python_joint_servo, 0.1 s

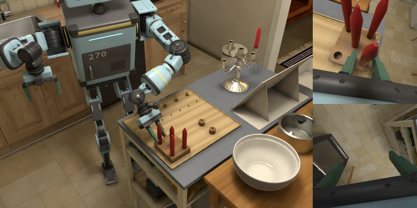R joints 137 72 -98 121 -73 101 -130, 378 -346 290, 0 0 -100, 0 100 0, 110. L joints 105 13 -109 85 40 -79 -73, 623 86 82, 66 26 -71, 36 -93 0, 38. Torso joints 458. Base. Camera 1551 -259 1077, -73 26 -63, 37 93 -4
right.servo_j([2.399, 1.255, -1.717, 2.117, -1.281, 1.755, -2.264])
right.gripper.move(0.110)
left.servo_j([1.830, 0.229, -1.896, 1.481, 0.707, -1.380, -1.269])
left.gripper.move(0.038)
torso.move(0.458)
base.move(0.000, 0.000, 0.000)

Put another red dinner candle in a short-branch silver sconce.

left.gripper.move(0.003)
